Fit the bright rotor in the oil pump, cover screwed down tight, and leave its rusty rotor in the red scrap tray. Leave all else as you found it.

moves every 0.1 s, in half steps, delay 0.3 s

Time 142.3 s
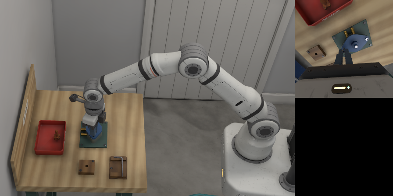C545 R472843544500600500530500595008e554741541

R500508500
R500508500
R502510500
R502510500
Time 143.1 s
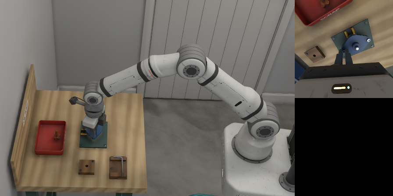C545 R472847544500600500530500595008e553742541

R500502500500586500500
R500500500500604500500
R500500500500604500500
R500500500502606500500
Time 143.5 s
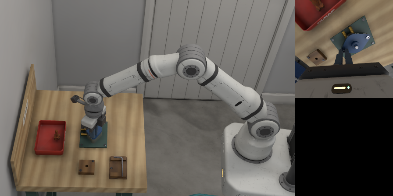C545 R472847544500600500550500587008e553743541

R500500500502606500500
R500502500500604500500
R502502500500604500500
R502500500500606500500
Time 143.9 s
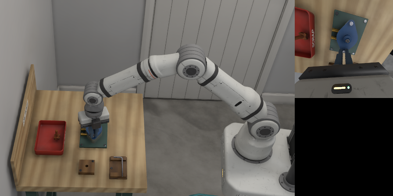C545 R472847544500600500596500527008e553743541

R502500500500606500500
R502500500500606500500
R502500500500604500500
R502500500500604498500
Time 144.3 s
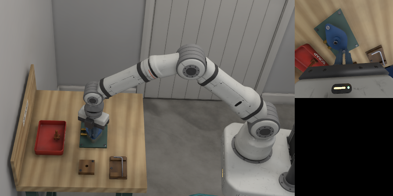C545 R472847544499600500588500453008e553743541

R502500500500606498500
R502500500500606500500
R502500500500606500500
R502500500500604500500
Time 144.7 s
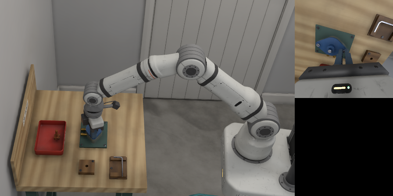C545 R472847544500600500530500405008e553743541

R502502500500604500500
R502500498500606500500
R502500498500606500500
R502500498500606500500
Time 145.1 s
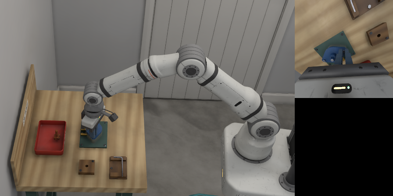C545 R472847544500600500455500411008e553743541

R502500498500604500500
R502502498500604500500
R502502498500606500500
R502500498500606500500
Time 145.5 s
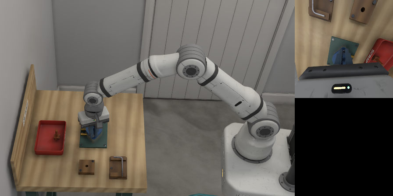C545 R472847544500600500405500468008e553743541

R500500498500604500500
R500500498500604500500
R500500498500602500500
R500500498500582500500
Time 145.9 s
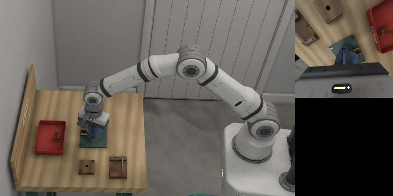C545 R472847544500600500410500544008e553743541

R500500498500558500500
R500500498500536500500
R500500500500520500510
R500500500500510500507
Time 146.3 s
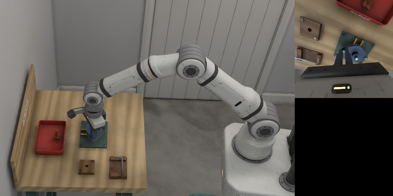C545 R472847544500600500455500590008e553743541

hold
R500500500
R500500500500492500500
R500500500500454500500
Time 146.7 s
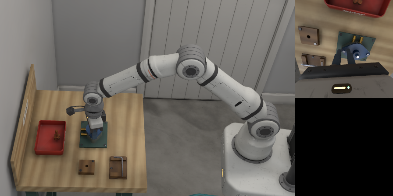C545 R472847544500600500469500595016e553743541

R500500500500414500500
R500500500498394500500
R500498500498392500500
R502498500500392500500
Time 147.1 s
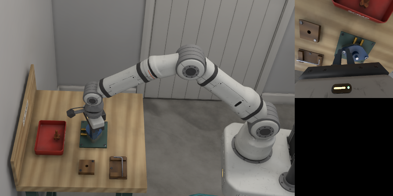C545 R472848544500600500448500586015e553743541

R502498500500390500500
R500500500500390500500
R500500500498390500500
R500500500498390500500
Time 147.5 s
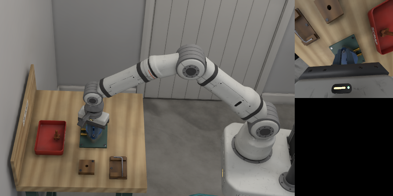C545 R472847544500600500403500523015e553743541

R500500500500390500500
R500500500500392500500
R500500498500392500500
R500498500500390500500
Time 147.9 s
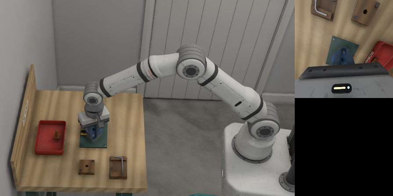C545 R472847544500600500416500445015e553743541

R502498500500390500500
R502500500500390500500
R500500500500390500500
R500500500500390500500
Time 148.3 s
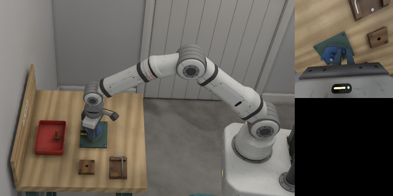C545 R472847544500600500481500402015e553743541

R500500500500392500500
R500498500500392500500
R500498500500390500500
R500500500500390500500
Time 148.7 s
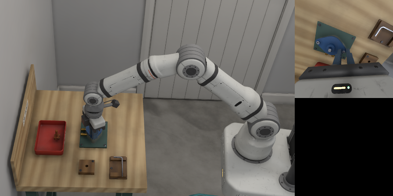C545 R472848544500600500558500419015e553743541

R500500500500390500500
R500500500500390500500
R502500500500390500500
R502500500500392500500
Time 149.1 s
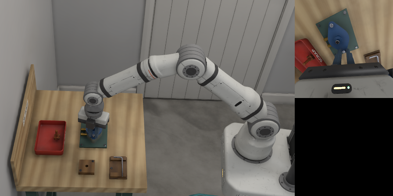C545 R472848544500600500599500485015e553743541

R500498500500398500500
R500498500500436500500
R500500500500476500500
hold
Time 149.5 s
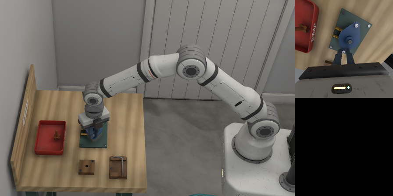C545 R472848544500600500579500561015e553743541

R500500500500500500485
hold
hold
hold
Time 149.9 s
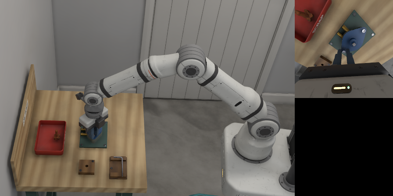C545 R472848544500600500566500575015e553743541

hold
hold
R500500500500544500500
R500500500500586500500
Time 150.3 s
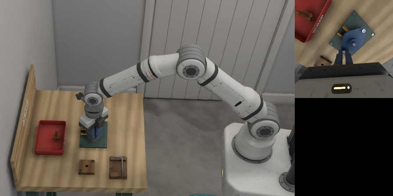C545 R472848544500600500566500575008e553743541

R500500500500602500500
R500500500500604500500
R500500500500606500500
R502500500500604500500
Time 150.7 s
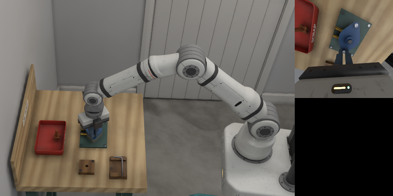C545 R472847544500600500590500543008e553743541

R502500500500604500500
R502500500500604500500
R502500500500604498500
R502500500500606498500
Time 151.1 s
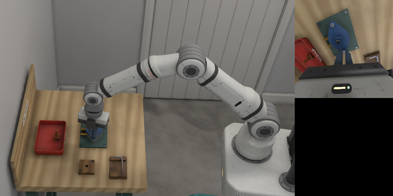C545 R472848544499600500595500469008e553743541

R502500500500606500500
R502500500500604500500
R502500500500604500500
R502500500500604500500
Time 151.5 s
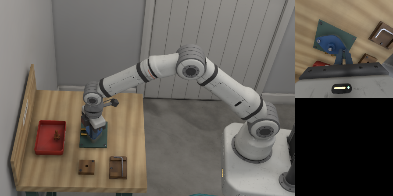C545 R472848544500600500546500411008e553743541

R502500500500604500500
R502500500500604498500
R502500498500606498500
R502500498500606500500
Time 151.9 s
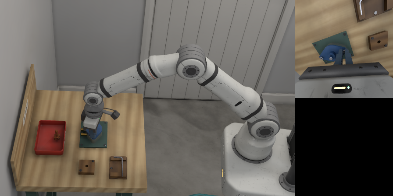C545 R472848544499600500471500404008e553743541

R502500498500604500500
R502500498500604500500
R502500498500604500500
R502500498500604500500
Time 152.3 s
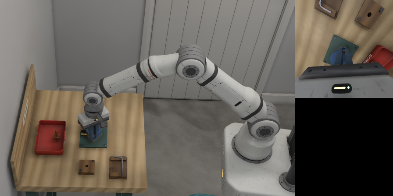C545 R472848544500600500413500452008e553743541

R502500498500604500500
R502500498500606500500
R500500498500606500500
R500500498500600500500
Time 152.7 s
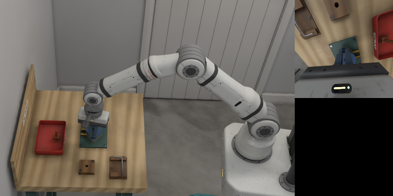C545 R472848544500600500403500526008e553743541

R500500498500580500500
R500500498500558500500
R500500498500536500500
R500500498500520500510
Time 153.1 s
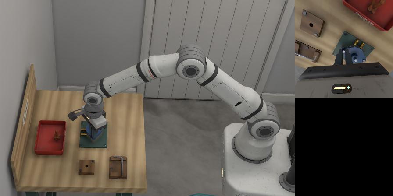C545 R472848544500600500451500587008e553743541

R500500500500510500507
hold
R500500500
R500500500500492500500
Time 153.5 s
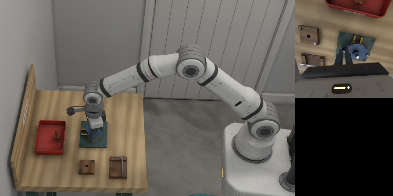C545 R472848544500600500468500595012e553743541

R500500500500454500500
R500500500500414500500
R500498500500394500500
R500498500500392500500
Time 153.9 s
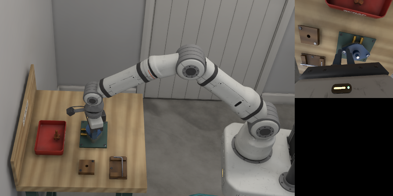C545 R472848544500600500463500593015e553743541

R500498500500390500500
R500500500498390500500
R502500500498390500500
R502500500500392500500
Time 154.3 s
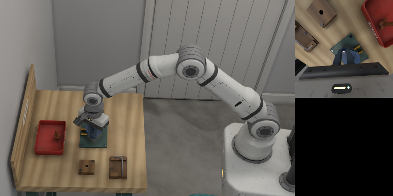C545 R472848544500600500405500532015e553743541

R500498500500392500500
R500500500500390500500
R500500500500390500500
R500500500500390500500
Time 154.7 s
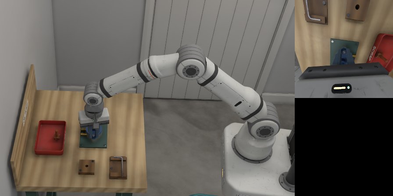C545 R472848544500600500407500464015e553743541

R500498500500390500500
R500500500500390500500
R502500500500392500500
R502500500500392498500
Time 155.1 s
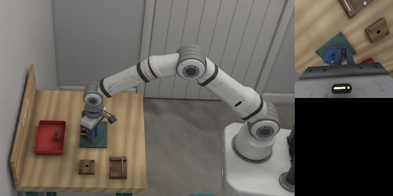C545 R472848544500600500462500407015e553743541

R500498500500390498500
R500500500500390500500
R500500500500390500500
R500498500500390500500
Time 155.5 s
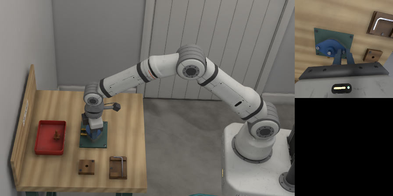C545 R472848544500600500540500408015e553743541

R500500500498390500500
R500500500498392500500
R500500500500392500500
R500498500500390500500
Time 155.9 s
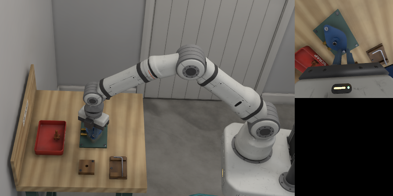C545 R472848544500600500594500466015e553743541

R502500500500390500500
R502500500500398500500
R500500500500436500500
R500498500500476500500
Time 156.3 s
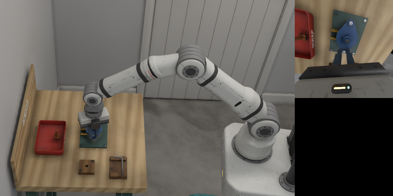C545 R472848544500600500590500544015e552743541

hold
R500498500500500500485
R500500500
hold
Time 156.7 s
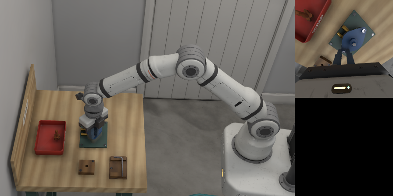C545 R472848544500600500566500575015e553743541

hold
hold
hold
hold
hold
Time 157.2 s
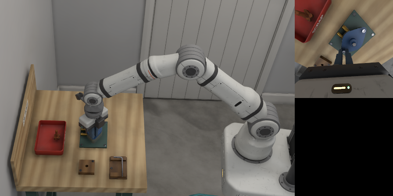C545 R472848544500600500566500575008e553743541

R500500500500544500500
R500500500500586500500
R500500500500602500500
R500500500500604500500
R502500500500604500500
R502500500502604500500
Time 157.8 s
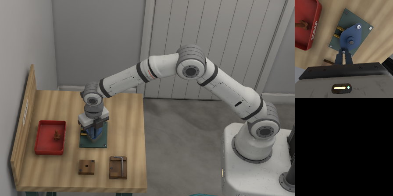C545 R472848544500600500586500552008e553743541

R502500500502606500500
R502500500500606500500
R502500500500604500500
R502500500500604500500
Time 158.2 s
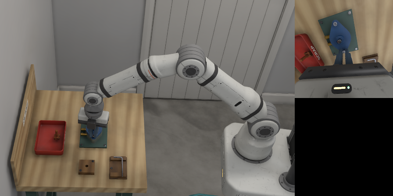C545 R472848544500600500598500478008e553743541

R502500500500604500500
R502500500500604500500
R502500500500604500500
R502500500500606500500
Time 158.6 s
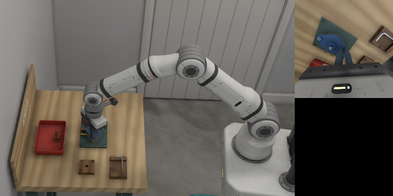C545 R472848544499600500554501416008e553743541

R502500500500606500500
R502500500500604500500
R502500498500604500500
R502500498500604500500
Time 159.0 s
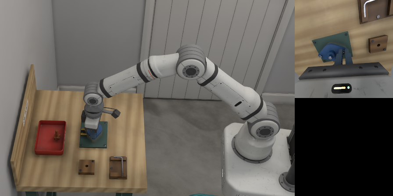C545 R472848544499600500480500402008e553743541

R502500498500604500500
R502500498498604500500
R502500498498606500500
R502500498500606500500
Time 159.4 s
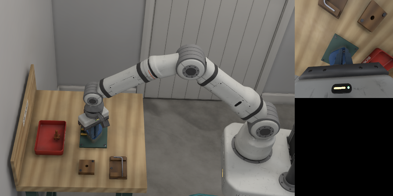C545 R472848544500600501418500443008e553743541

R502500498500604500500
R502500498500604500500
R500500498500604500500
R500500498500600500500
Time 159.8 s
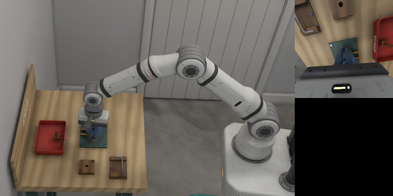C545 R472848544500600500401500517008e553743541

R500500498500580500500
R500500498500558500500
R500500500500536500500
R500500500500522500510
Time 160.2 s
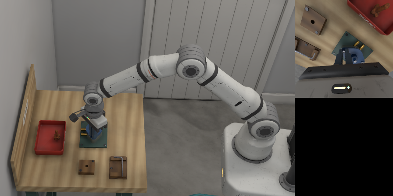C545 R472848544500600500440500580008e553743541

R500500500500510500507
hold
hold
R500500500500492500500
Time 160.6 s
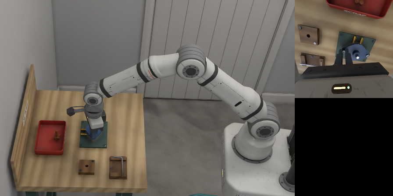C545 R472848544500600500467500594008e553743541

R500500500500456500500
R500500500500414500500
R500498500500394500500
R502498500500392500500
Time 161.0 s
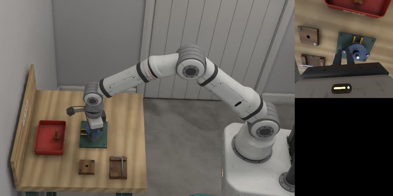C545 R472848544500600500466500594015e553743541

R502498500500390500500
R500500500500390500500
R500500500500390500500
R500500500500390500500
